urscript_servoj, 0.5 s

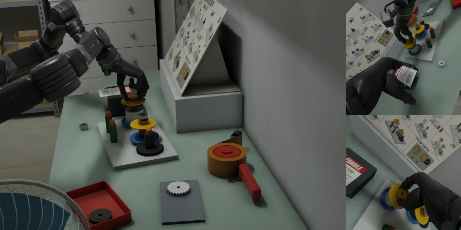R joints 127 16 -97 90 80 -76 71, 571 17 977, 0 0 -100, 99 10 0, 23, tips 16 27 124, 23 65 126, 6 66 125, -10 43 56, -22 42 51. L joints 96 54 -45 117 90 -95 25, 455 197 1018, -1 0 -100, -81 58 0, 96, tips 15 12 123, 21 -106 124, 4 -106 125, -12 -107 122, -28 -105 102. Torso joints 161. Base. Camera 442 -1449 1537, 16 90 -40, 98 -19 -4
servoj([2.2118, 0.2758, -1.6986, 1.5637, 1.3943, -1.3289, 1.2357]) # right
rq_move(193) # right
set_thumb([0.016, 0.027, 0.124]) # right
set_index([0.023, 0.065, 0.126]) # right
set_middle([0.006, 0.066, 0.125]) # right
set_ring([-0.010, 0.043, 0.056]) # right
set_little([-0.022, 0.042, 0.051]) # right
servoj([1.6838, 0.9427, -0.7818, 2.0378, 1.5670, -1.6594, 0.4413]) # left
rq_move(0) # left
set_thumb([0.015, 0.012, 0.123]) # left
set_index([0.021, -0.106, 0.124]) # left
set_middle([0.004, -0.106, 0.125]) # left
set_ring([-0.012, -0.107, 0.122]) # left
set_little([-0.028, -0.105, 0.102]) # left
set_torso([0.161])
set_base([0.000, 0.000, 0.0000])

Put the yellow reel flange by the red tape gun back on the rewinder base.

servoj([2.1848, 0.2795, -1.7131, 1.5868, 1.3614, -1.3123, 1.2631]) # right
rq_move(233) # right
set_thumb([0.016, 0.042, 0.120]) # right
set_index([0.022, 0.056, 0.124]) # right
set_middle([0.006, 0.060, 0.123]) # right
set_little([-0.021, 0.041, 0.051]) # right
set_thumb([0.015, 0.011, 0.123]) # left
set_index([0.021, -0.106, 0.125]) # left
set_little([-0.028, -0.105, 0.103]) # left
set_base([0.000, 0.000, -0.0001])
